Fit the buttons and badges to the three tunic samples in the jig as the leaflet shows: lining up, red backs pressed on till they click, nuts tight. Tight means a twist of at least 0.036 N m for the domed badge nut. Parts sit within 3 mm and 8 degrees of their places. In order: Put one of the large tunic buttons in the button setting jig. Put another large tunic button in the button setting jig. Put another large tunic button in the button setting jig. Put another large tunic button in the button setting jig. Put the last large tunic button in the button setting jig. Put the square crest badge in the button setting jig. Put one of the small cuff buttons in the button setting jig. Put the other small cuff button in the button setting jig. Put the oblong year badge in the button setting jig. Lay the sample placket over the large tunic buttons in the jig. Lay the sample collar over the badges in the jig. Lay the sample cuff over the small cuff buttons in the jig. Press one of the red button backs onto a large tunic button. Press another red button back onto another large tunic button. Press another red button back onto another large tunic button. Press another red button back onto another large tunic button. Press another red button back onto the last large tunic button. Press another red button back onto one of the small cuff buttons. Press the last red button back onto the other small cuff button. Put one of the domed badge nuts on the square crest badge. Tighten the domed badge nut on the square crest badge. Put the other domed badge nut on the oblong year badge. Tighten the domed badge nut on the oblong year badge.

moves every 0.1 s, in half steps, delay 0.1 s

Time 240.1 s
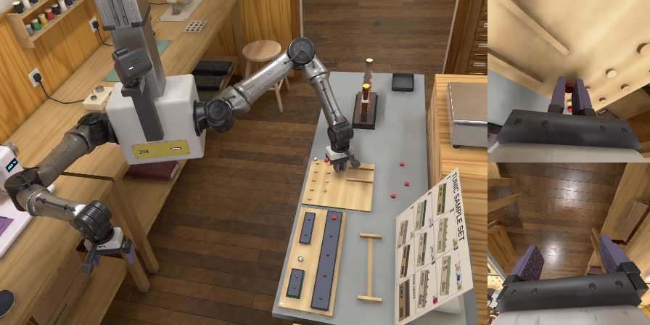C542 R373758436500600500400500499094e305723480 L556806562500600500403500475015e525706616

L492478465
L484492438
L480498415
L477500402
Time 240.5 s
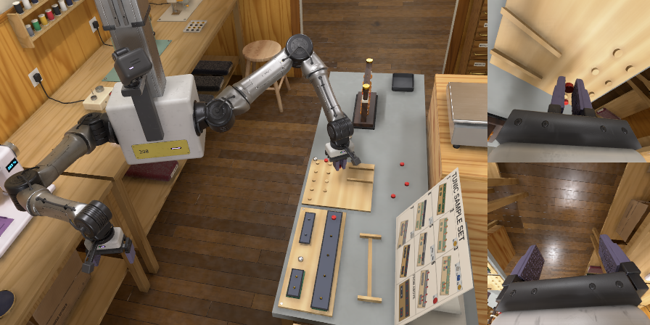C542 R373758436500600500400500499094e305723480 L554800554500600500403500475015e526704613

L474502397e537534441
L474502395
L474500395
L472500394
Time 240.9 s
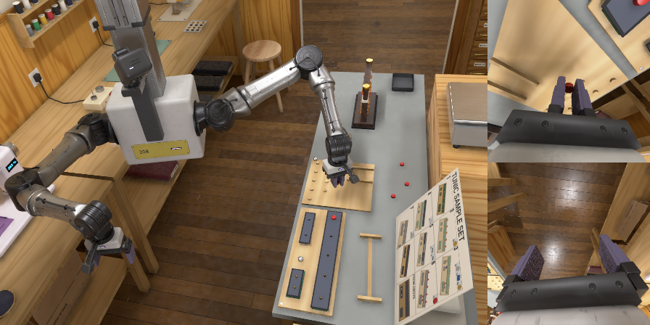C542 R373758436500600500400500499094e305723480 L548800532500600500403500475015e534711600

L474500395
L474500395
L474500395
L474500395
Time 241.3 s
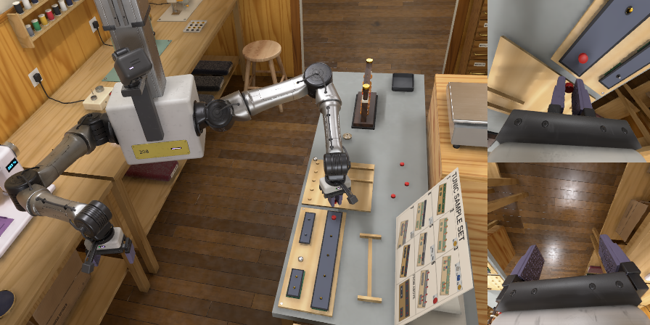C542 R373758436500600500400500499094e305723480 L543800509500600500403500475015e540722584

L475500399
L479502417
L483506436
L491508463
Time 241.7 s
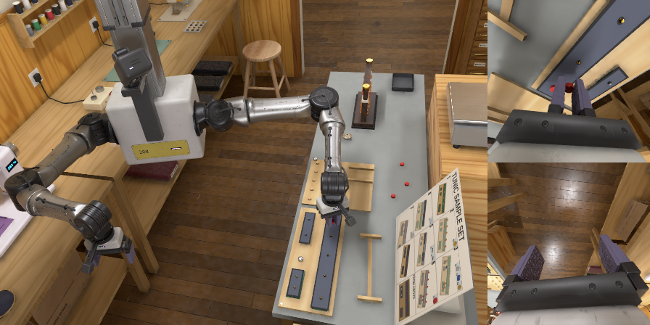C542 R373758436500600500400500499094e305723480 L538800488500600500403500475015e542735567

L496510483
L499512496
L500512500
L500508500
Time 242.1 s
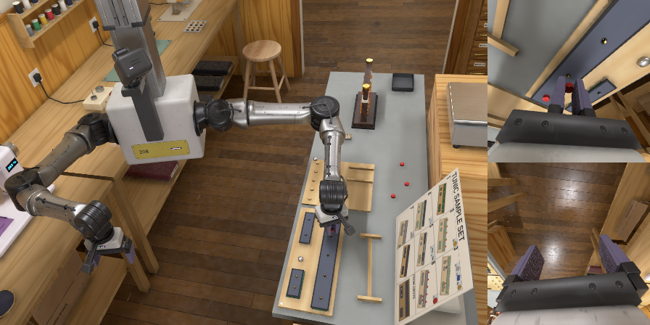C542 R373758436500600500400500499094e305723480 L536802482500600500403500475015e542740562

L500506500
hold
L500502500
hold
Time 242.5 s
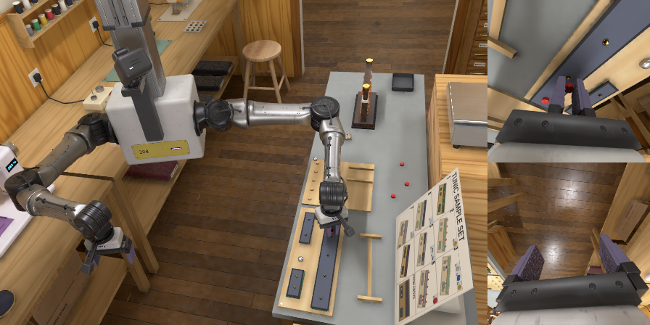C542 R373758436500600500400500499094e305723480 L536803482500600500403500475015e542740562

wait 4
L502502500
hold
L500508500
L500514500
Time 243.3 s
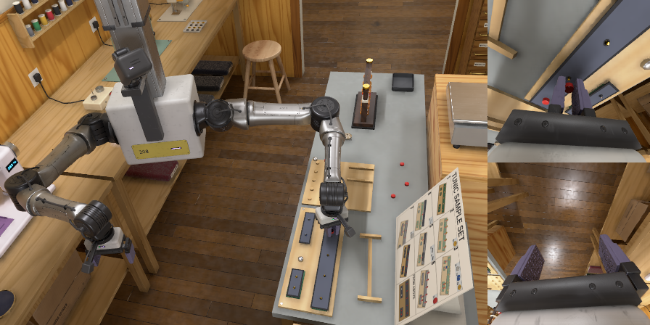C542 R373758436500600500400500499094e305723480 L536804482500600500403500475015e542740562

L500516500
L500516500
L500514502
L500510500
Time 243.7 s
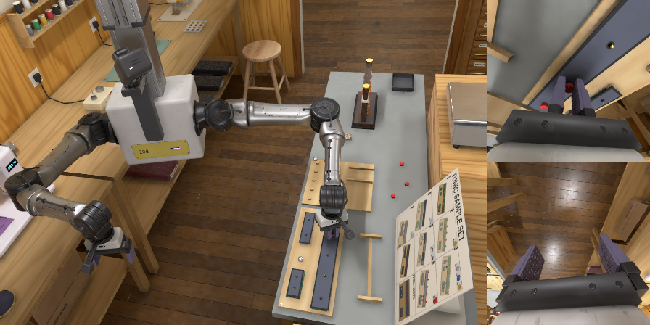C542 R373758436500600500400500499094e305723480 L536807482500600500403500475015e541741561

L500506500
hold
hold
hold
L500504500
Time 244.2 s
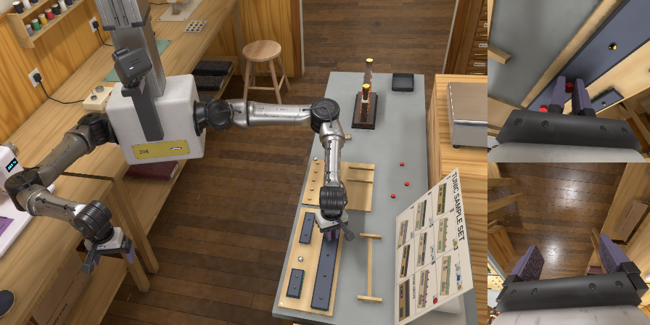C542 R373758436500600500400500499094e305723480 L536808482500600500403500475015e541741561

L500508500
L500510500
L500512500
L500512500
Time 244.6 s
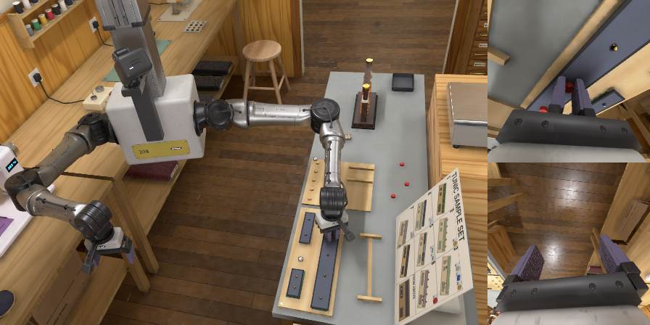C542 R373758436500600500400500499094e305723480 L536809482500600500403500475015e541741561

L500512502
L500512502
hold
L500506502
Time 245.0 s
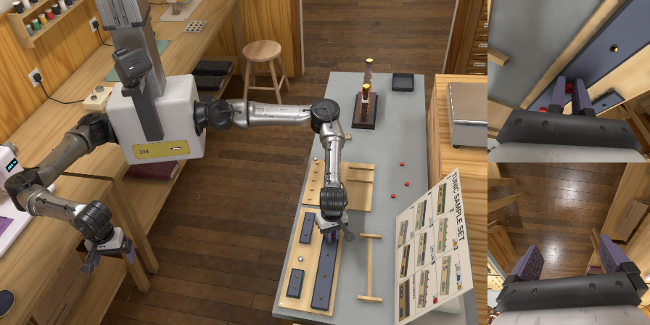C542 R373758436500600500400500499094e305723480 L536810482500600500403500475015e541741561

L500502502
L500498502
L500494502
L500494500
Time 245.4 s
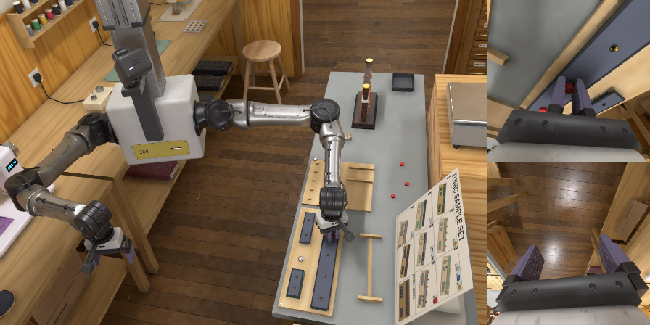C542 R373758436500600500400500499094e305723480 L536809482500600500403500475015e541741561

hold
L500498500
L500498500
hold
hold
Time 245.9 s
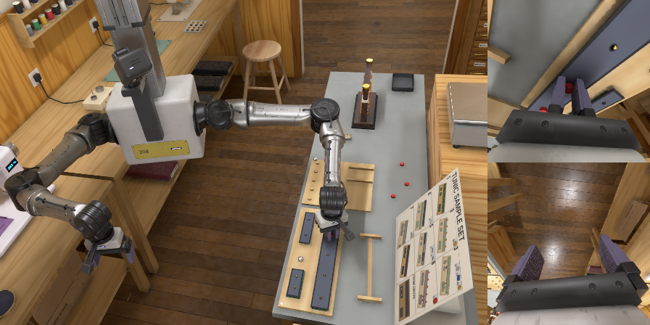C542 R373758436500600500400500499094e305723480 L536809482500600500403500475015e541741561

hold
L500502500
L500506500
L500506500
L500504500500500500510
L500502500500500500506
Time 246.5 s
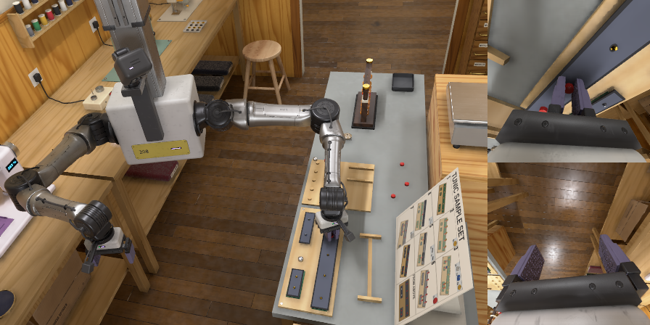C542 R373758436500600500400500499094e305723480 L536809482500600500403500475015e541741561

hold
hold
hold
hold
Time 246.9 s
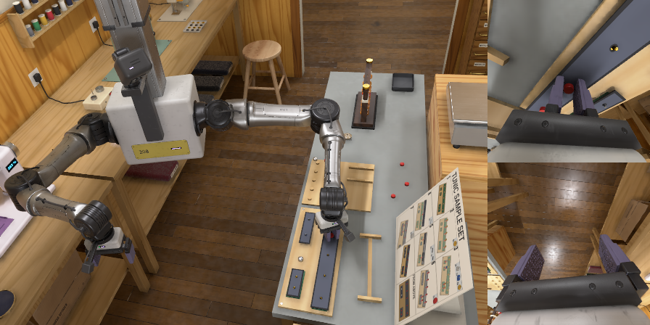C542 R373758436500600500400500499094e305723480 L536810482500600500403500475021e541741561

L500498500
L500488500
L500474500
L505462503500500500503
L512460509
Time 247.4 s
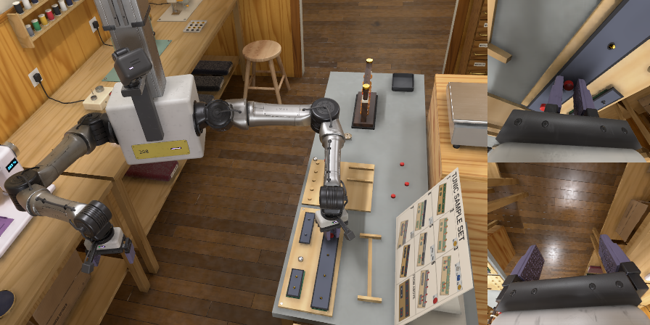C542 R373758436500600500400500499094e305723480 L536807482500600500403500475021e541741562

L530474522
L551490535
L570498548
L583500557
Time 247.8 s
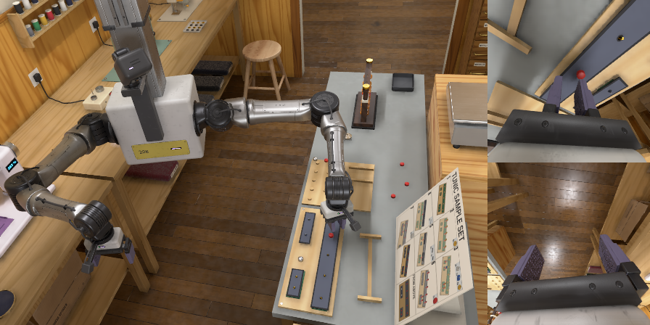C542 R373758436500600500400500499094e305723480 L543801487500600500403500475024e542736567

L589500563
L589500563e499478537
L590500561
L590500561
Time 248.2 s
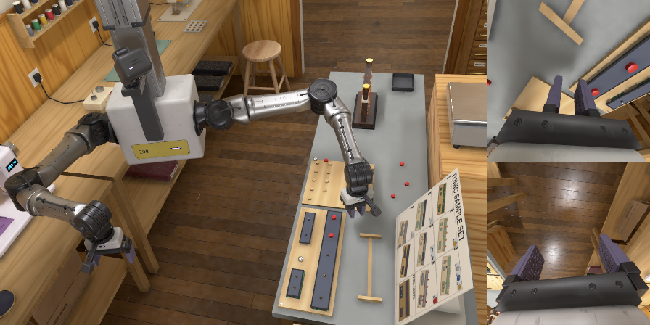C542 R373758436500600500400500499094e305722480 L562801500500600500403500475024e542729575

L589502563
L589500563
L588500561
L585500558
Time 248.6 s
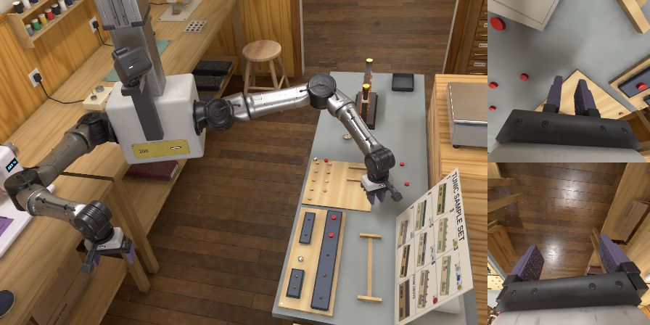C542 R373758436500600500400500499094e305722480 L581801514499600500403499475024e541727579

L572504551
L556508539
L534514523
L514518510
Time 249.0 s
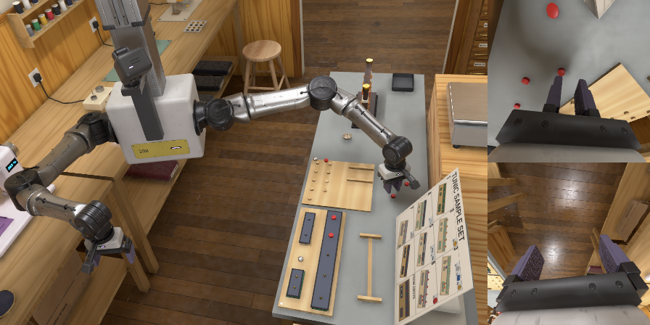C542 R373758436500600500400500499094e305722480 L597802525499600500403499475024e541728578

L505520503
L502520500
L500516500
L500510500
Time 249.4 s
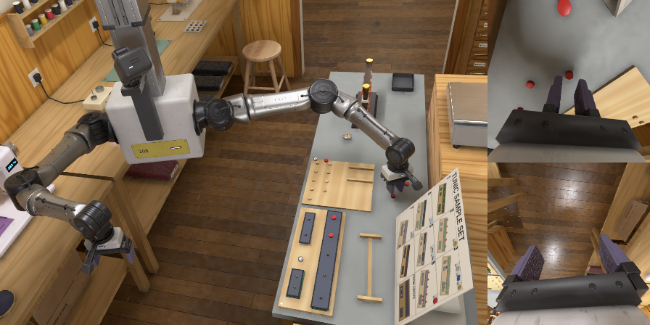C542 R373758436500600500400500499094e305722480 L599806526500600500403500475024e542730576

L500506500
hold
hold
hold
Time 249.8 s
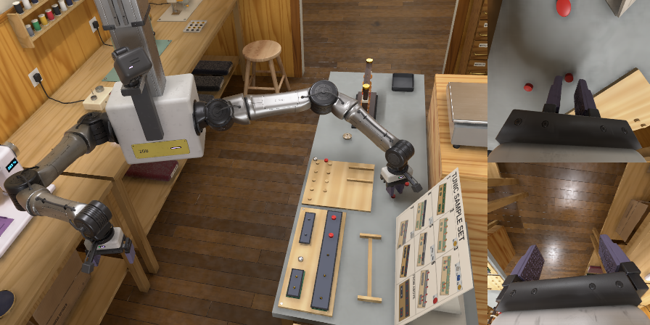C542 R373758436500600500400500499094e305722480 L599808526500600500403500475024e542731575

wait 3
L500504500
L500508498
L499516498
L498522500
L500524500
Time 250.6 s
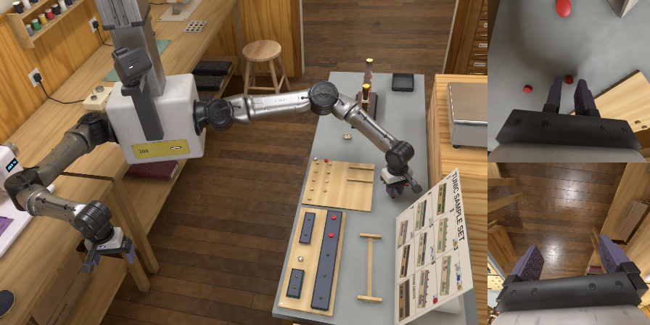C542 R373758436500600500400500499094e305722480 L599809526500600500403500475024e542732575

L500520500
L500514500
hold
L500502498
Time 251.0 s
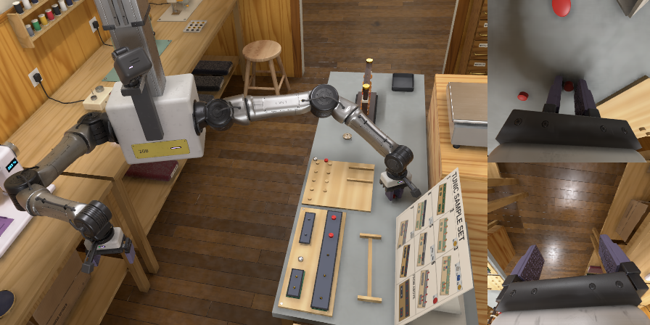C542 R373758436500600500400500499094e305722480 L599814526500600500403500475024e542733573

L500500500500498500485
L500500500
hold
hold
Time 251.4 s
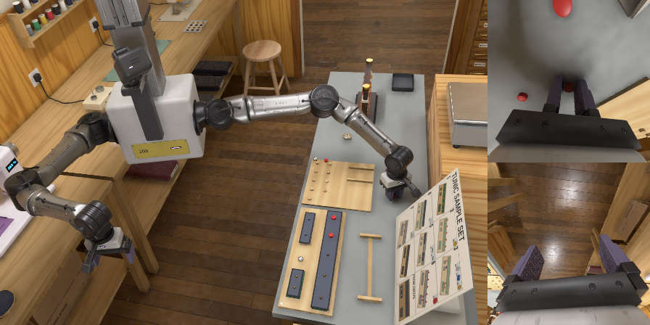C542 R373758436500600500400500499094e305722480 L599814526500600500403500474024e542733573

hold
hold
L500498500
L500488500500500500493
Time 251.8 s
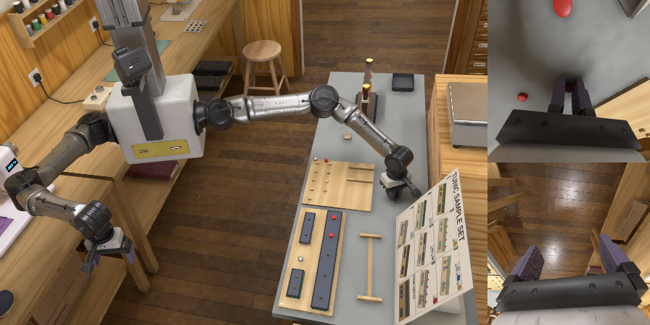C542 R373758436500600500400500499094e305722480 L599814526500600500403500474015e542734573

L500474500
L500450500
L498434500
L492444492
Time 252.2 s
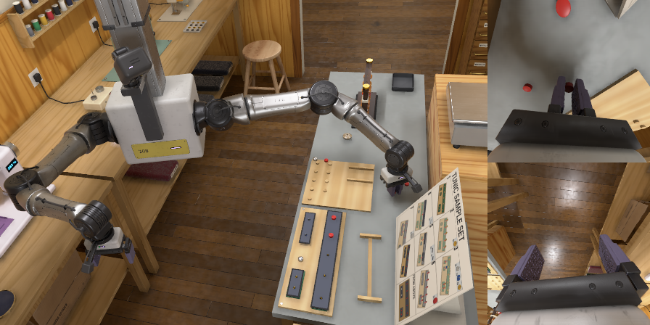C542 R373758436500600500400500499094e305722480 L599806526500600500403500474015e542731575

L480468481
L460488463
L441498446
L428500433
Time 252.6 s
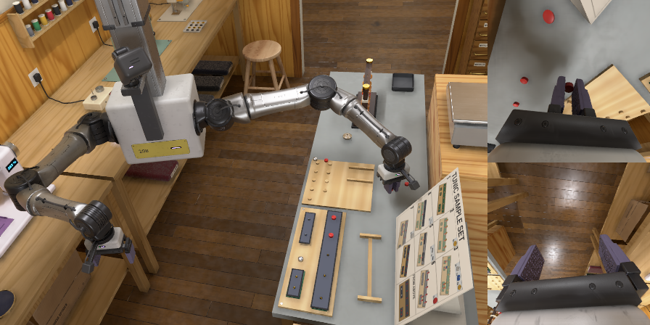C542 R373758436500600500400500499094e305722480 L593800520500600500403500474015e541728578

L421500427
L419500427
L419500427
L420502425
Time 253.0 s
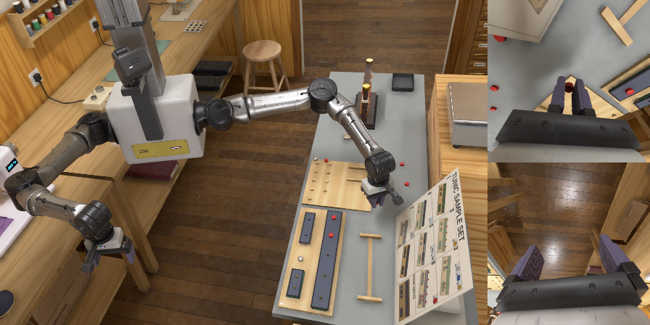C542 R373758436500600500400500499094e305722480 L576800505500600500403500474015e542729575

L420500425
L420500425
L419500427
L419500427
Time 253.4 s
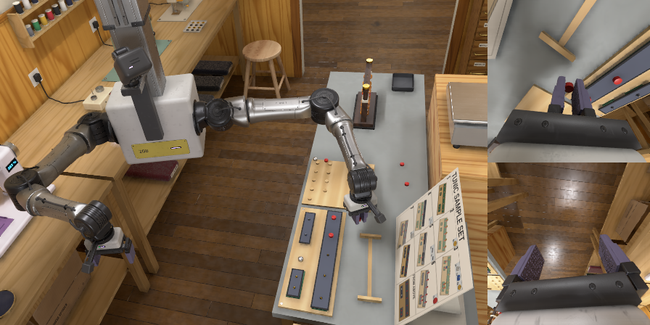C542 R373758436500600500400500499094e305722480 L558800488500600500403500474015e542735567

L420500425
L421500427
L423500429
L435504439
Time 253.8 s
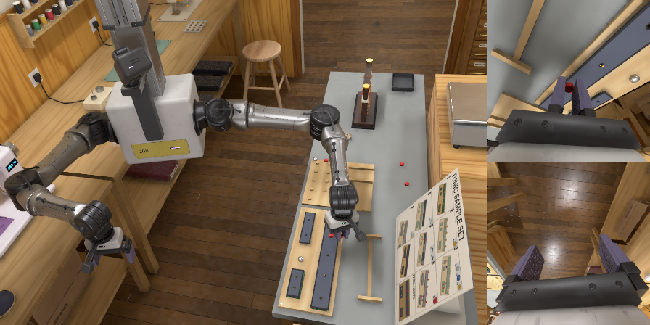C542 R373758436500600500400500499094e305722480 L541799472500600500403500474015e540743555

L450506453
L470508472
L486510488
L497510497
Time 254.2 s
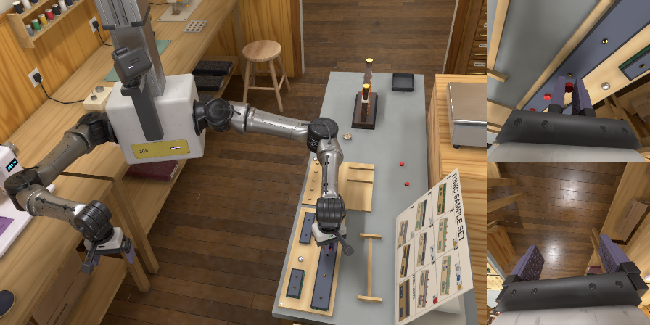C542 R373758436500600500400500499094e305722480 L531801463500600500403500474015e537749545

L500510500
L500510500
L500508500
hold
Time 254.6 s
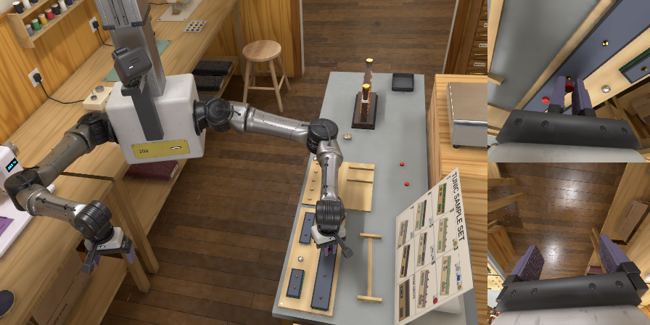C542 R373758436500600500400500499094e305722480 L531803463500600500403500474015e537750544

hold
L500500500
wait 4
L498502500
L498504500
L500508502
L500512502
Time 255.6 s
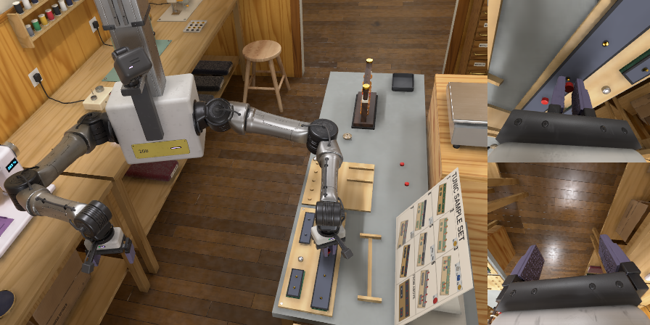C542 R373758436500600500400500499094e305722480 L531804463500600500403500474015e537751544

L500516500
L500516500
L500514500
L500510500
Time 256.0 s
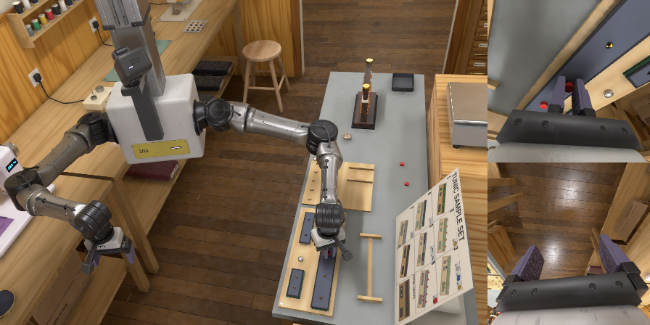C542 R373758436500600500400500499094e305722480 L531807463500600500403500474015e537751544

L500506500
L500504500
hold
hold
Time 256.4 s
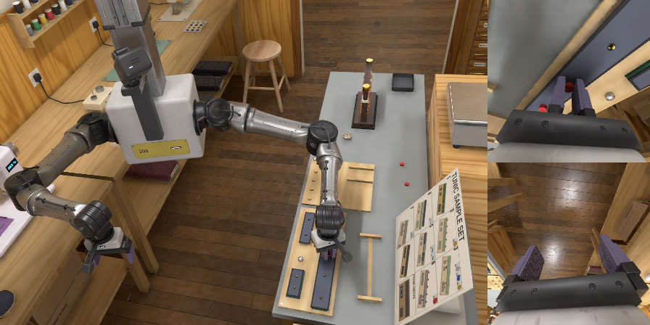C542 R373758436500600500400500499094e305722480 L531808463500600500403500474015e537752544

hold
L500504500
L500508500
L500510500
L500514500
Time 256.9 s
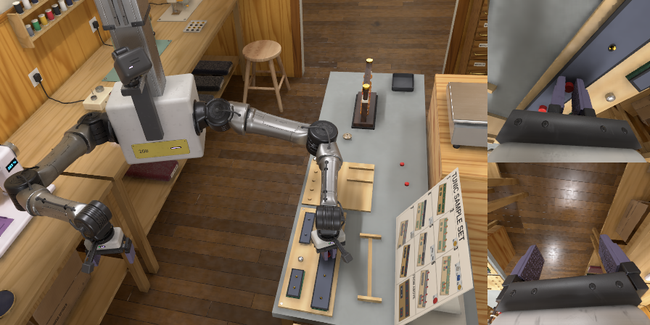C542 R373758436500600500400500499094e305722480 L531809463500600500403500474015e536752544

hold
L500514502
hold
hold
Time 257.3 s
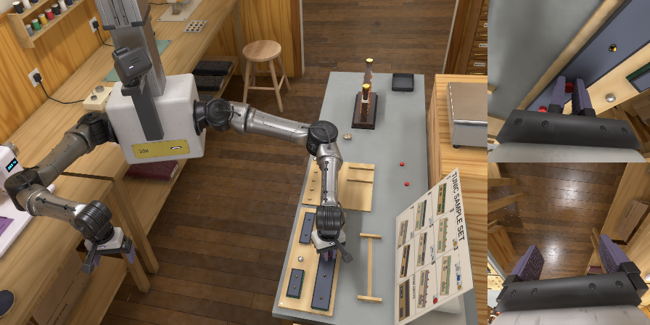C542 R373758436500600500400500499094e305722480 L531809463500600500403500474015e536752544

L498510501
L498506501
L498500501
L498498501
